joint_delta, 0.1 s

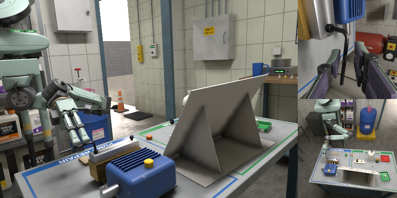R joints -57 76 74 130 138 73 -142, 789 -95 135, 82 -26 -51, 48 -15 86, 22. Torso joints 589. Base. Camera 1292 -413 361, -60 77 -20, 80 60 -6

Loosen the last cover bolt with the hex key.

R495519482512457525502500 B500500500
